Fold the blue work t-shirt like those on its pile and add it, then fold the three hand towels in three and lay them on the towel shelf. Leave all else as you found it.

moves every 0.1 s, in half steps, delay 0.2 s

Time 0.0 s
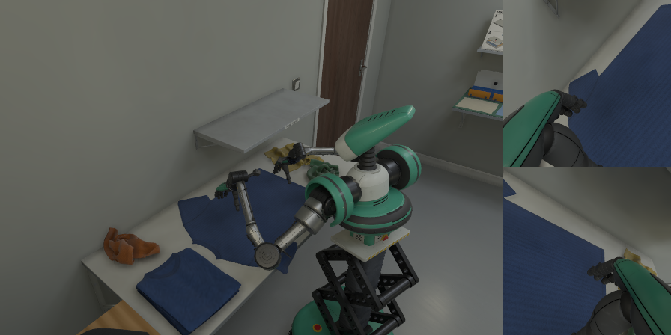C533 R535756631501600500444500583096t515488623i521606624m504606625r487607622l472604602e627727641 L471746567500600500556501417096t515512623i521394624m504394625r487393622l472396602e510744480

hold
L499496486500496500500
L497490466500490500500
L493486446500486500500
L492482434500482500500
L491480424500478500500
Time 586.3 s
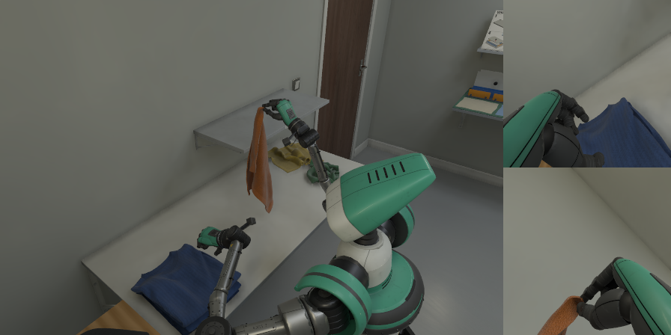C533 R511640582427514567490401509000t516540624i517553626m506545563r490543556l478542551e584734543 L456737488476594523574533441032t515486624i515421625m506457574r490460566l479461559e474711378

L487494509505532508500
L489492507507532507500
L488492505508532505500
L490492505512532503500
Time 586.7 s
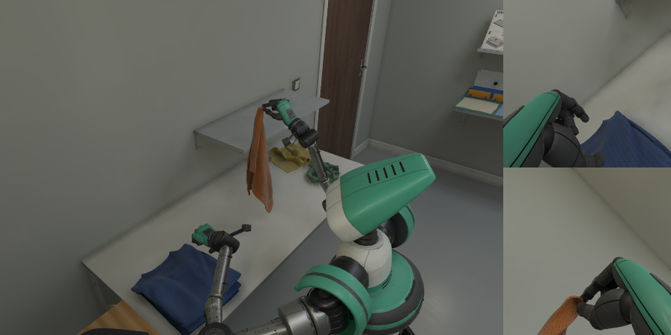C533 R510640582427514567490401509000t516540624i517553626m506545563r490543556l478542551e584734543 L452735491477592531557539427032t515486624i515421625m506457574r490460566l479461559e475710373

L492492505514530503500
L497492506516530501500
L497492508518530500500
L497490510518530500500
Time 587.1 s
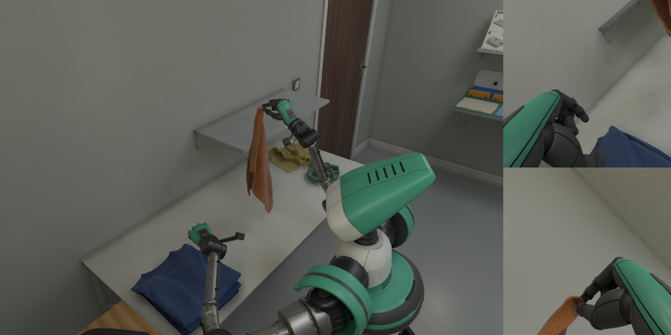C533 R510640582427514567490401509000t516540624i517553626m506545563r490543556l478542551e584734543 L450734493482589543538546420032t515486624i515421625m506457574r490460566l479461559e477710368

L499490510516528501500
L501490512516528501500
L503490514516526501500
L503490516516526501500e498534520
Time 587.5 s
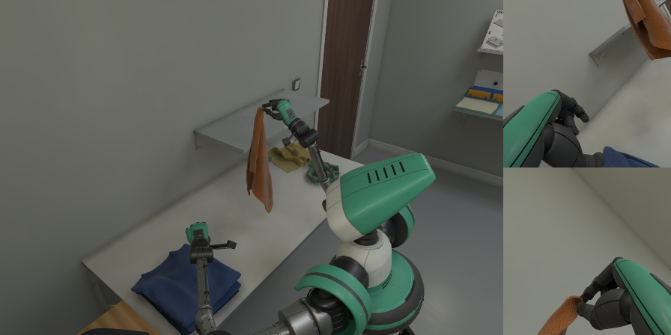C533 R510640582427514567490401510000t516540624i517553626m506545563r490543556l478542551e584734543 L450731495494582557518557420032t515486624i515421625m506457574r490460566l479461559e477709367

L508490517514528503500
L507490515514528503500
L507490515514526501500
L507490515514524501500
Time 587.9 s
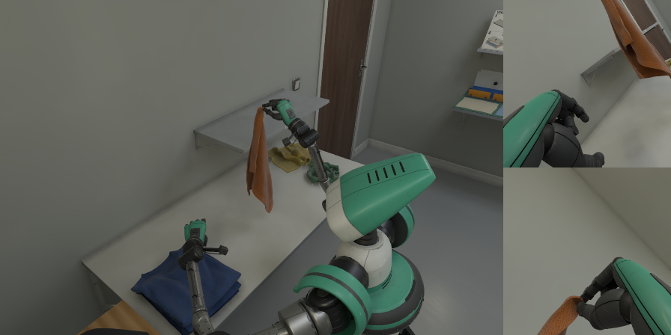C533 R510640582427514567490401510000t516540624i517553626m506545563r490543556l478542551e584734543 L451729499503576564505564424032t515486624i515421625m506457574r490460566l479461559e477715370

L509490515514522501500
L509492513512520501500
L507492513510518501500
L507492511510518501500
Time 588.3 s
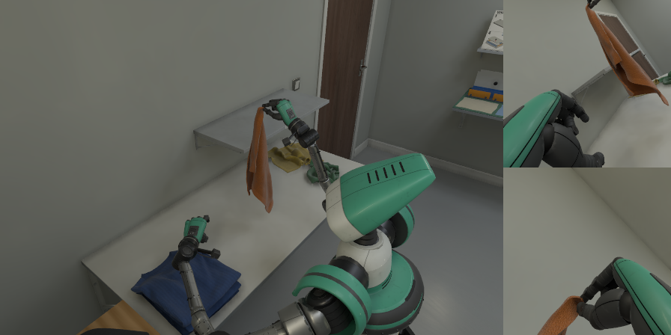C533 R510640582427514567490401510000t516540624i517553626m506545563r490543556l478542551e584734543 L453727502515570570491572431032t515486624i515421625m506457574r490460566l479461559e477723377

L507492511510518501500
L507494509508516499500
L507494509508512499500
L507494507506510501500
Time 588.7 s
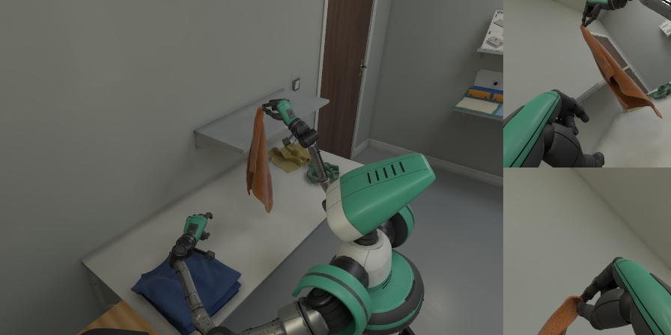C533 R511640582427514567490401510000t516540624i517553626m506545563r490543556l478542551e584734543 L455726505524564573482576438032t515486624i515421625m506457574r490460566l479461559e477727384

hold
hold
hold
hold
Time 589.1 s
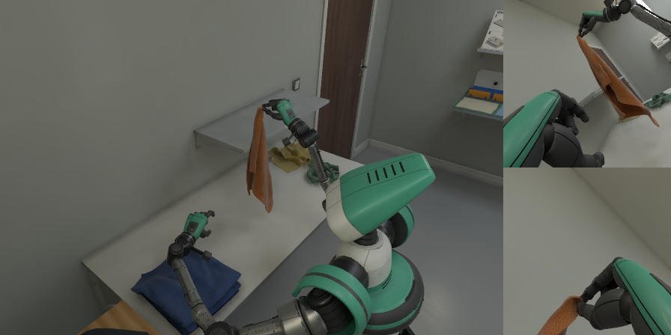C533 R510640582427514567490401510000t516540624i517553626m506545563r490543556l478542551e584734543 L456724506529562573477579443032t515486624i515421625m506457574r490460566l479461559e477729389

L500500500500502498500
L502500500498502498500
L504502502494500497500
L508504501490500495500
L510506499485500493500
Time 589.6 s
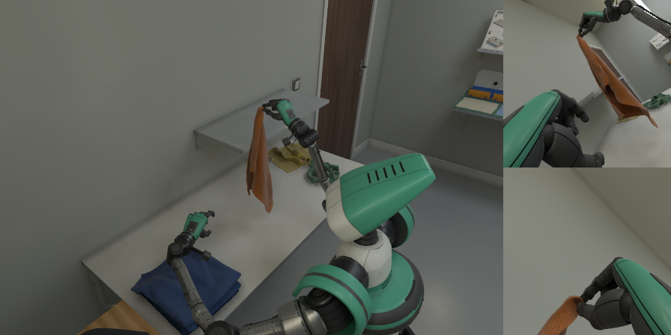C533 R510640582427514567490401510000t516540624i517553626m506545563r490543556l478542551e584734543 L457725506530562572478578442032t515486624i515421625m506457574r490460566l479461559e477728389

L510508499483500491500e500496502
L508510499479498490500e501500506
L510512499477498488500e499500506
L510512499473496486500e496496504
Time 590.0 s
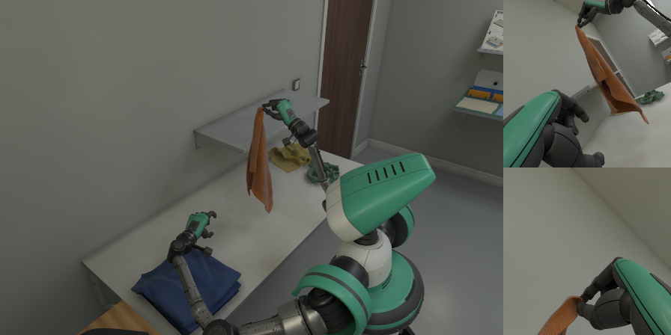C533 R510640582427514567490401509000t516540624i517553626m506545563r490543556l478542551e584734543 L459727506534568565482573434032t515486624i515421625m506457574r490460566l479461559e477727389

L510514501471492485500e496494504
L506514499469490485500e498492504
L504514500466486483500e499492506
L500512500464480483500e497492506
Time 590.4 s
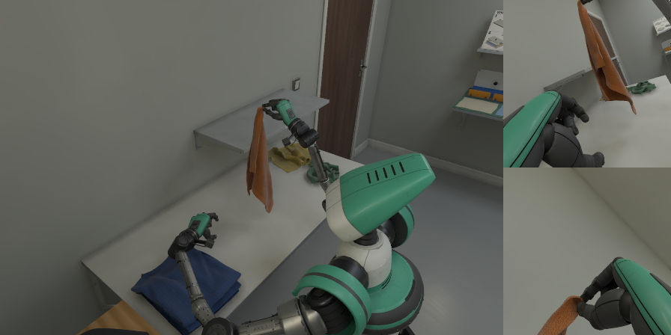C533 R510640582427514567490401510000t516540624i517553626m506545563r490543556l478542551e584734543 L461730506539576552492559420032t515486624i515421625m506457574r490460566l479461559e476726390

L498512500464476483500e496492504
L492512501464472483500e496490504
L486510503466466481500e497490506
L484506503468460483500e497490506
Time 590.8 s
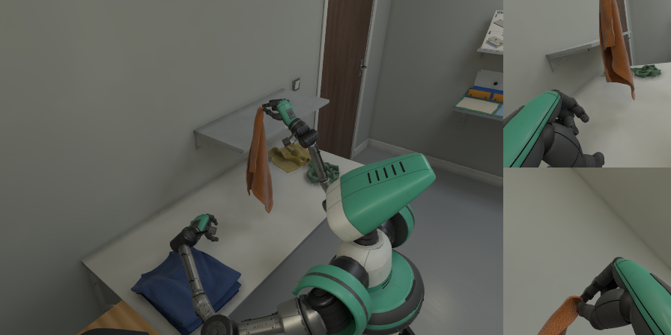C533 R511640582427514567490401510000t516540624i517553626m506545563r490543556l478542551e584734543 L460733505542582538511537408032t515486624i515421625m506457574r490460566l479461559e476725391

L482506504471454485500e497490506
L484506505473452484500e498492504
L487510509477450486500e499494508
L489510513481446490500e499496510
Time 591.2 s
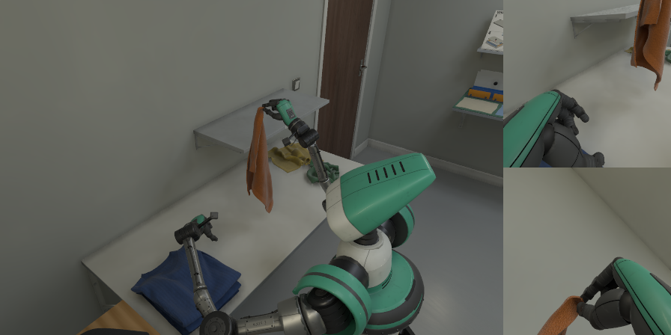C533 R511640582427514567490401509000t516540624i517553626m506545563r490543556l478542551e584734543 L456735506542585532546511412032t515486624i515421625m506457574r490460566l479461559e475722393

L489506513485444493500e499496510
L485498513493442495500
L483492516500442496500
L489490517506444497500
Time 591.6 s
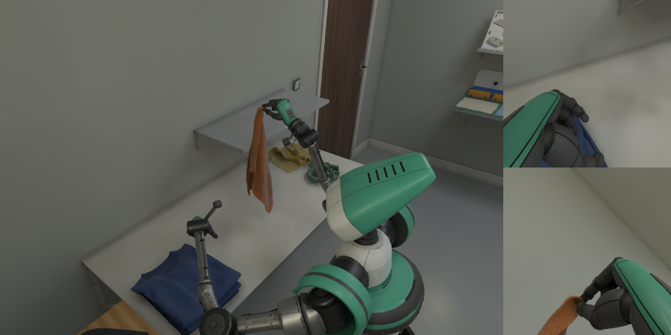C533 R510640582427514567490401510000t516540624i517553626m506545563r490543556l478542551e585734543 L454737508535586537573499432032t515486624i515421625m506457574r490460566l479461559e475722394

L502494520510446501500e501502514
L516498523514450503500e501502516
L524492526520454504500e502504518
L528486524527458506500e504506518
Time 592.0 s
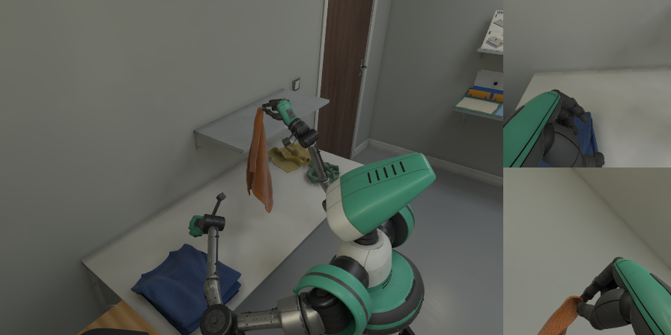C533 R510640582427514567490401510000t516540624i517553626m506545563r490543556l478542551e584734543 L452735513516583554595502469032t515486624i515421625m506457574r490460566l479461559e475722398

L530480523531462505500e504506518
L534472521535468505500e504504518
L536468517539472505500e503506516
L537462515543476504500e503506514
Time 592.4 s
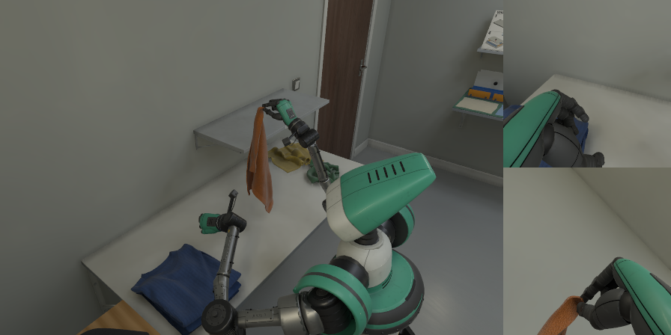C533 R511640582427514567490401510000t516540624i517553626m506545563r490543556l478542551e584734543 L457732518498572570600508495032t515486624i515421625m506457574r490460566l479461559e476723400

L539460513542480502500e503506514
L539458509542486500500e503504512
L541460504542490500500e503504510
L538464503538492501500e503504510
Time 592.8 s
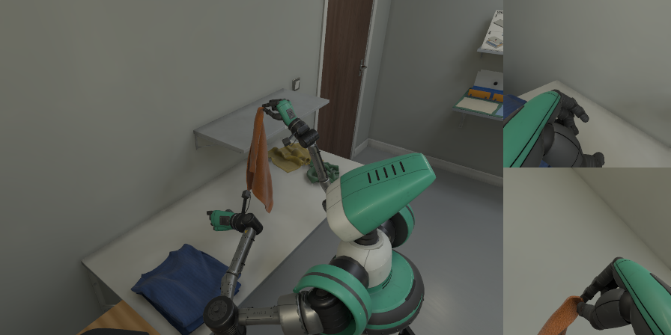C533 R510640582427514567490401510000t516540624i517553626m506545563r490543556l478542551e584734543 L465723522484548586599509513032t515486624i515421625m506457574r490460566l479461559e476724404

L534466501534494499500e503502510
L532470499532496497500e503502508
L528474498528498498500e501502506
L522480496522500498500e500502504
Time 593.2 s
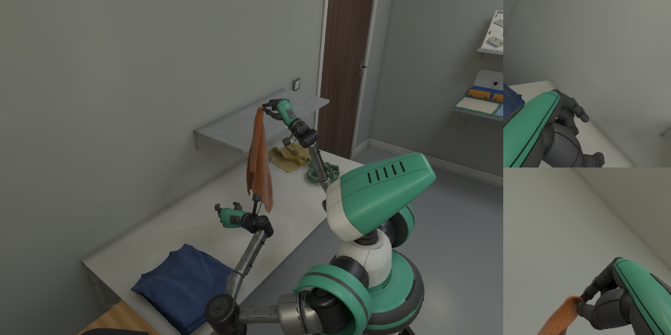C533 R511640582427514567490401510000t516540624i517553626m506545563r490543556l478542551e584734543 L472714523479523595598504520032t515486624i515421625m506457574r490460566l479461559e477724406

L516484497514500499500e500502502
L510488497510500499500e502500502
L506494499
hold
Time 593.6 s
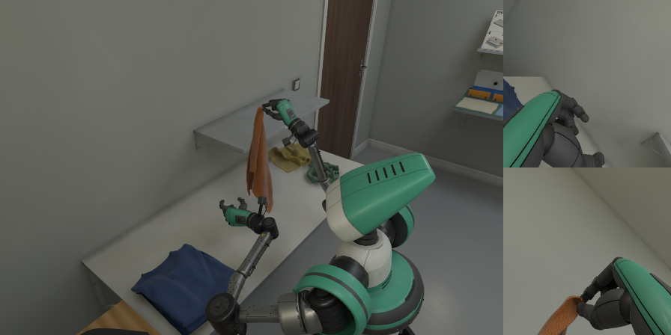C533 R510640582427514567490401510000t516540624i517553626m506545563r490543556l478542551e584734543 L476710522479510597598500521032t515486624i515421625m506457574r490460566l479461559e477725407

hold
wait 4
R500498498 L500500498
R498500496 L498500496 B500499500
R495500494 L495500494 B500498500
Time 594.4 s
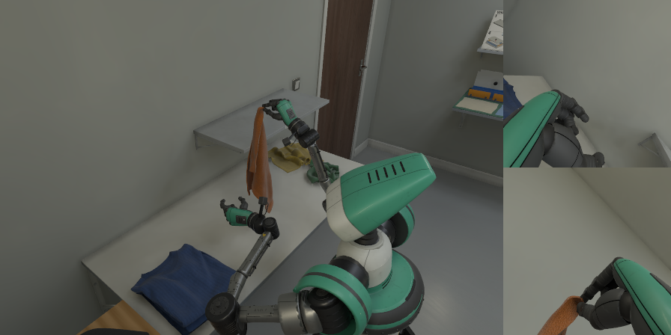C533 R511640582427514567490401510000t516540624i517553626m506545563r490543556l478542551e585734543 L477710522479509597598500521032t515486624i515421625m506457574r490460566l479461559e477725407

R495500494 L495498494 B500496499
R493498493 L495498492 B500495499
R493498491 L493500491 B499494499
R491500489 L491500487 B499493499
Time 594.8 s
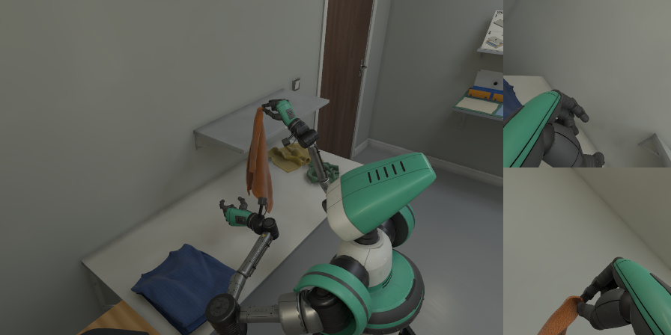C533 R510640582427514567490401509000t516540624i517553626m506545563r490543556l478542551e584734544 L476710522479509597598500521032t515486624i515421625m506457574r490460566l479461559e478725407

R486498483500498500500 L488500483 B499492498
R486498483 L488498483500498500500 B500492498
R484500483 L486500481 B500491498
R482500481 L484500479e494492476 B500489498
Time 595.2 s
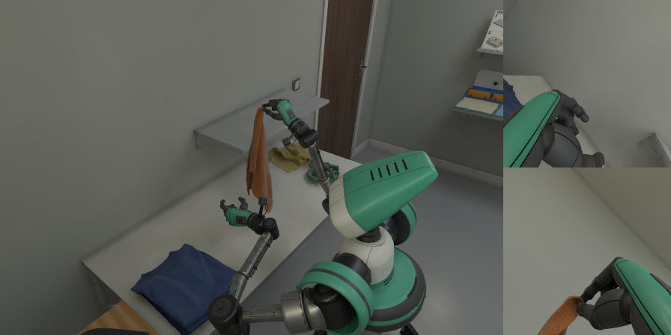C533 R510640581427514567490401509000t516540624i517553626m506545563r490543556l478542551e585734545 L477710522480509597598500521032t515486624i515421625m506457574r490460566l479461559e479725406

R480498478 L482500478 B499488498
R482498480 L482498478 B499487498
R480498476500498500500 L482498476500498502500 B499487497
R478500474 L481498472 B499486497
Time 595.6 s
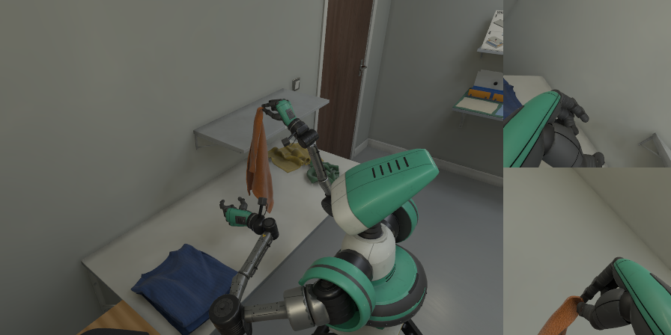C533 R510640582427514567490401510000t516540624i517553626m506545563r490543556l478542551e584734547 L476710522479509597598500521032t515486624i515421625m506457574r490460566l479461559e480724405

R476500474500498500500 L479500472500498500500 B499486497
R473500470 L475500470e499490464 B499485497
R473498470 L475500470e499488462 B500484497
R473498470 L477498470e501488462 B499483497
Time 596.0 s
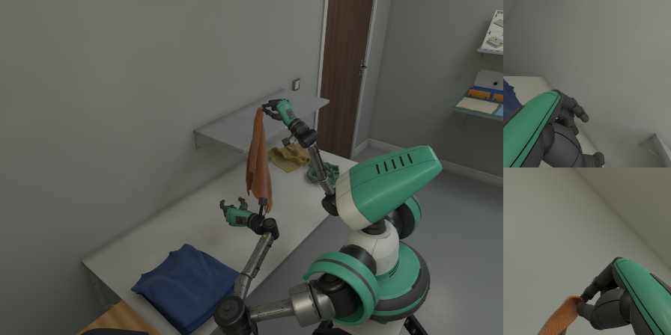C533 R510640581427514567490401510000t516540624i517553626m506545563r490543556l478542551e585734549 L476710521479509597598500521032t515486624i515421625m506457574r490460566l479461559e483724403

R473500470500498500500 L475500470500498500500e501492462 B499483497
R473500470 L475498468e503490462 B499483497
R473500466500498500500 L475500464e504490459 B499482497
R471498468 L473498464500498500500e504486457 B499482497
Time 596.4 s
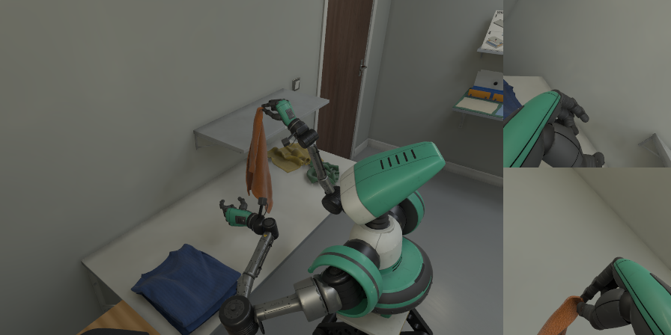C533 R510640581427514567490401509000t516540624i517553626m506545563r490543556l478542551e585734551 L476710522479509597598500521032t515486624i515421625m506457574r490460566l479461559e487721402

R471498468500498502500 L475500466 B499482496
R471498468 L475498468 B499482496
R471500466500498500500 L473500466500498500500 B499482496
R471500468 L475498466 B499483497
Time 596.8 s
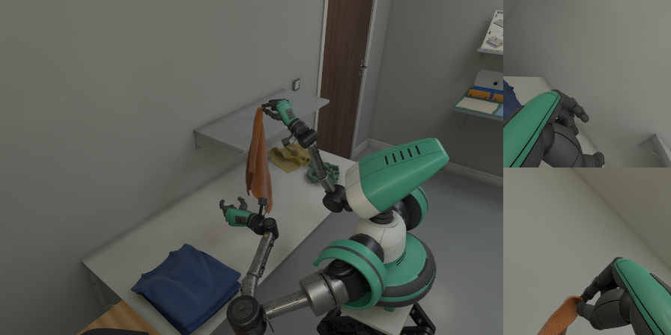C533 R510640581427513567490401510000t516540624i517553626m506545563r490543556l478542551e586734553 L476710522479509597598500521032t515486624i515421625m506457574r490460566l479461559e492719400

R471498468500498500500 L475498466 B499483497
R471498466 L475500466500498500500 B499483497
R473498466 L475500466 B499483497
R473500470 L475500468 B499483497
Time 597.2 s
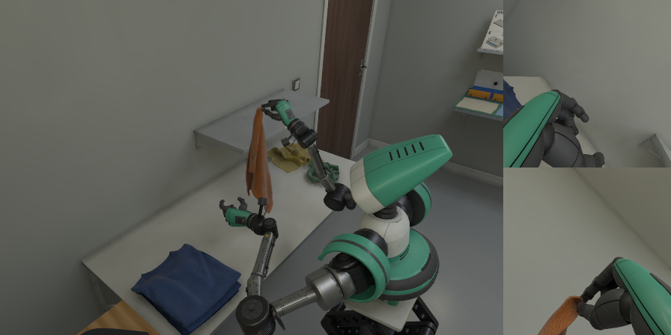C533 R510640581427514567490401510000t516540624i517553626m506545563r490543556l478542551e587733555 L476710521479509597598500521032t515486624i515421625m506457574r490460566l479461559e499717398

R473500472500498500500 L475500470 B499483497
R475500472 L477500470500498500500 B499484496
R478500474 L477498472 B499485497
R477498472500498500500 L479498472 B499486497
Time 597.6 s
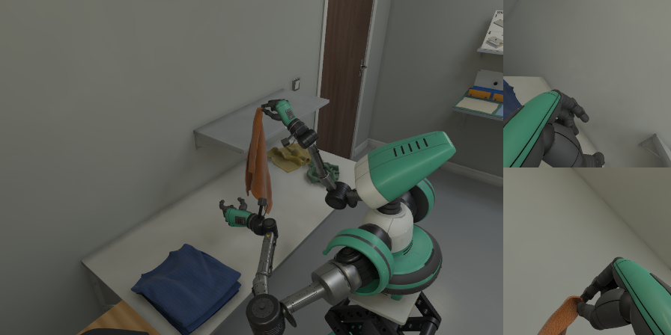C533 R510640581427514567490401510000t516540624i517553626m506545563r490543556l478542551e588732556 L476710521479509597598500521032t515486624i515421625m506457574r490460566l479461559e505714397

R475498472 L479498472 B500486498
R478498476 L482500474500498500500 B500487497
R480498480e491492493 L482500478 B499488498
R482500481 L484500481 B499489498
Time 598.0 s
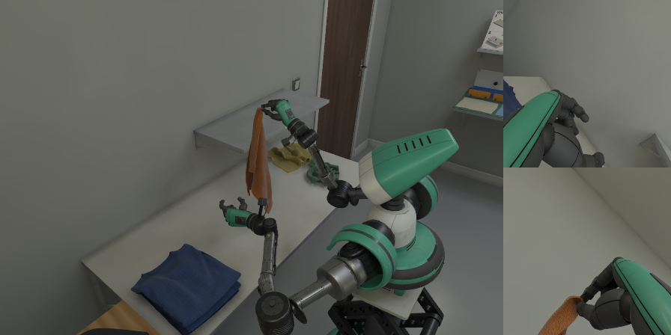C533 R510640581427514567490401510000t516540624i517553626m506545563r490543556l478542551e590731558 L476710521479509597598500521032t515486624i515421625m506457574r490460566l479461559e511712397

R484498479 L484498479 B499489498
R486498479500498500500 L486498481 B500490498
R487500485 L486500483e511500483 B500491498
R487500487 L489500485e509504491 B500493499
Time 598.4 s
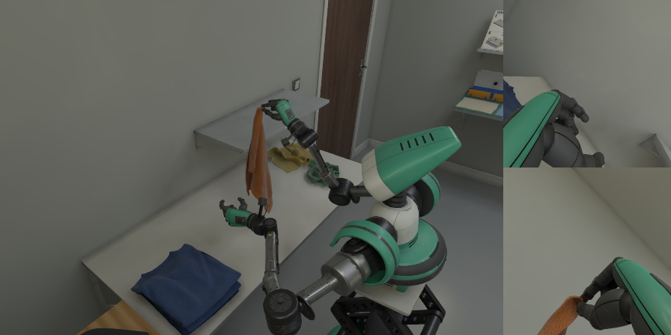C533 R510640581428514567490401510000t516540624i517553626m506545563r490543556l478542551e592729559 L476710521479509597598500521032t515486624i515421625m506457574r490460566l479461559e516709397

R489500489 L491502487500498498500 B499494499
R493498489 L493498489 B499495499
R495498490 L495498490 B500496499
R495498494 B500497499
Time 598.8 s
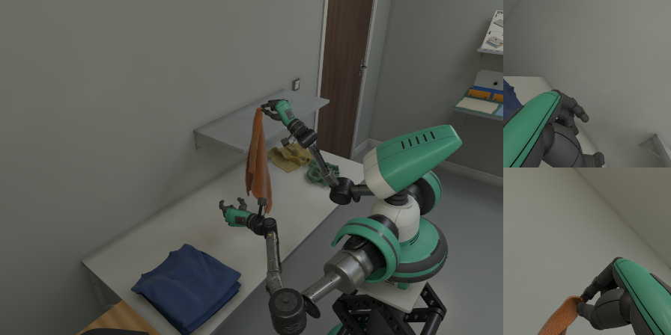C533 R510640581427514567490401510000t516540624i517553626m506545563r490543556l478542551e593729560 L476710521479509597598500521032t515486624i515421625m506457574r490460566l479461559e521709397

L498500498 B500498499
R498500498 L498500498
hold
hold
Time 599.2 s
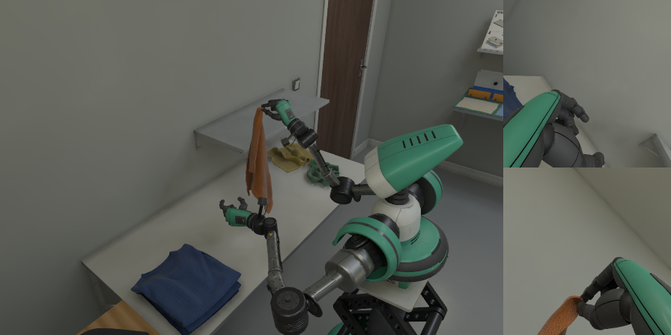C533 R510640581428514568490401510000t516540624i517553626m506545563r490543556l478542551e593728560 L476710522479509597598500521032t515486624i515421625m506457574r490460566l479461559e521709397

hold
L500500500
hold
hold
hold
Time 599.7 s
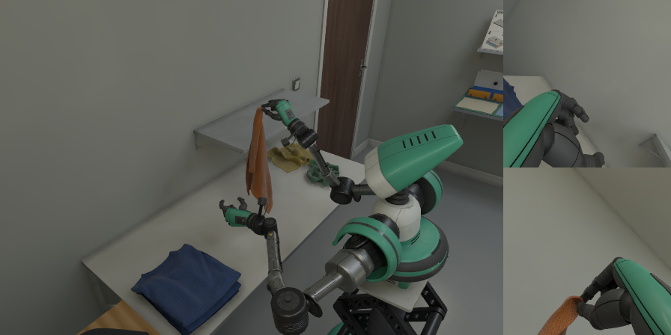C533 R510640581428514567490401510000t516540624i517553626m506545563r490543556l478542551e593729560 L476710521479509597598500521032t515486624i515421625m506457574r490460566l479461559e521708397

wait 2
L507498511t500495500i500505500
L514496523
L521496534t500495500i500505500
L524496542t499500500i500501500
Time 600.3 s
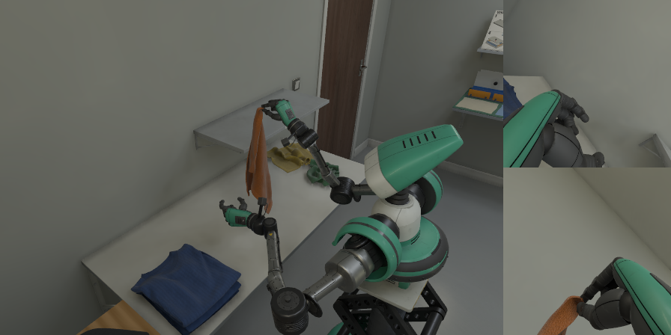C533 R510640581428514567490401510000t516540624i517553626m506545563r490543556l478542551e593729560 L476710522479509597598500521031t515485624i515422625m506457574r490460566l479461559e521709398

L526496548t500493499i501508499m500500499r500500499l500500499
L529494552t500499500i500502500m500499500r499500500l501500500
L533494555t501494499i501507499e484550564
L533494557t500501500i499498500m500500501r500500501l500500501e490564571
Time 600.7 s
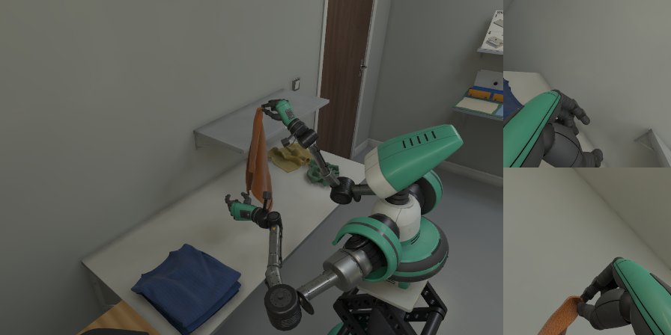C533 R510640581428514567490401510000t516540624i517553626m506545563r490543556l478542551e593729560 L481709530479509597598500521024t515480624i515427625m506457574r490460566l479461559e517715406

L533494557e497568575
L533494557i499497501e499556576
L531494557e498538572
L531494553e498524566
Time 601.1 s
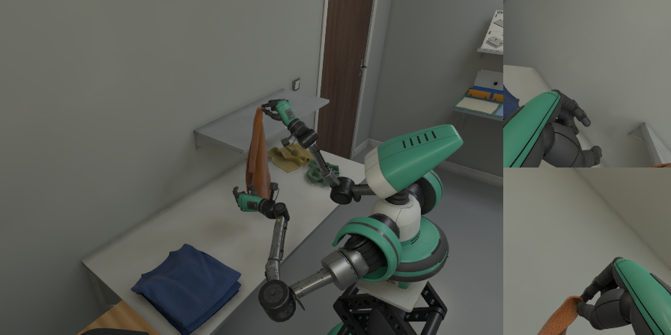C533 R510640581428514567490401510000t516540624i517553626m506545563r490543556l478542551e593729560 L488708542479509597598499521020t515478624i515429625m506457574r490460566l479461560e515726420

L528494548500500502500e499516558
L526496544e501512552
L521496536e502508544
L519496528e501504534
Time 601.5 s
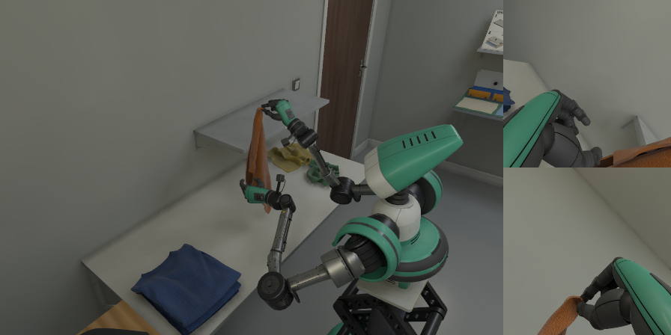C533 R510640581428514567490401510000t516540624i517553626m506545563r490543556l478542551e593729560 L494707553479509597598500521022t515479624i515427626m506457574r490460566l478461560e514732434

L511498515
L505498506
hold
hold
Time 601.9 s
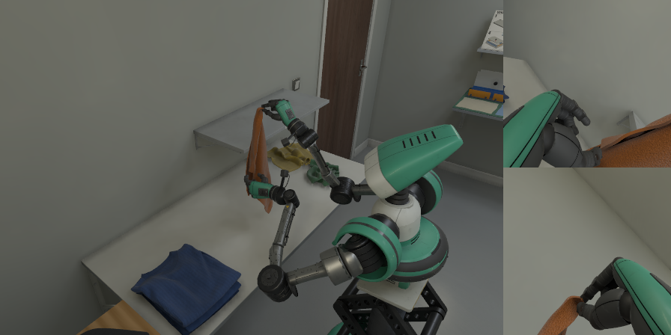C533 R510640581428514567490401510000t516540624i517553626m506545563r490543556l478542551e593729560 L497707559479509597598500521022t515479624i515428626m506457574r490460566l478461560e515734442

L496504500t500503501i500498500
L492510503t500507501i500493500
L490516505
L490518505t500504500
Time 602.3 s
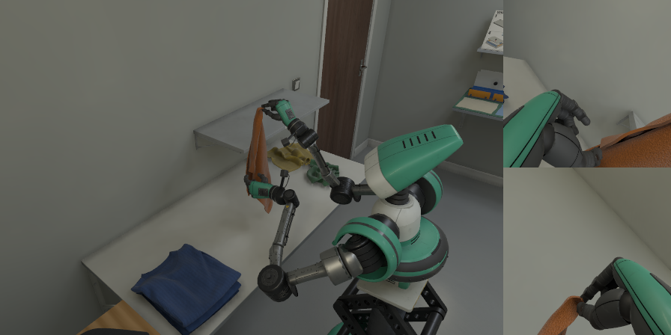C533 R510640581428514567490401510000t516540624i517553626m506545563r490543556l478542551e593729560 L497707560479509597598500521024t515480624i515426626m506457574r490460566l478461560e515734442

L491520507
L489520507e510516501
L489518507e512522503
L489516507e512520505
